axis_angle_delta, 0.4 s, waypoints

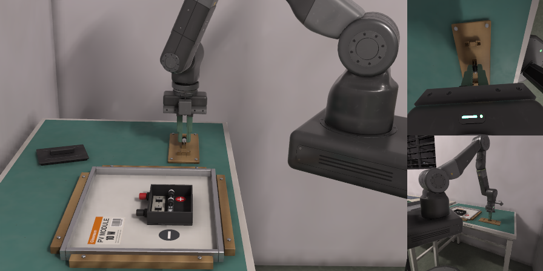R 501 26 765, 0 0 -100, -83 -55 0, 11. Camera -232 1139 1299, 48 -80 -37, -85 -53 3

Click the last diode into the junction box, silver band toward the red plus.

position: -1.8 3.1 4.0; rotation: 0.00 0.00 1.00 17.0; gripper: 0.0
